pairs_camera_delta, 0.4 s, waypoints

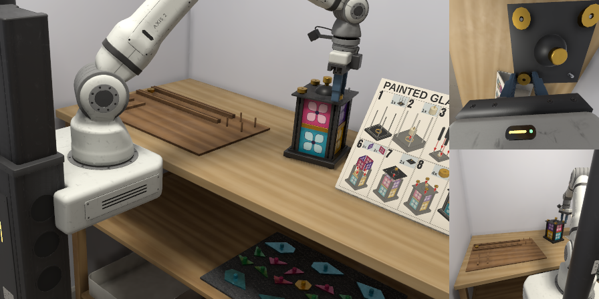R 297 -143 1457, -6 92 39, 44 -33 83, 33. Base. Camera 626, 6 -92 -39

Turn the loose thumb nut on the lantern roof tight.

position x=+0 y=+0 z=+0 rotation rx=+0.8 ry=-12.3 rz=-5.3 grip=-33 | base forward=+0 left=+0 turn_left=+0.0
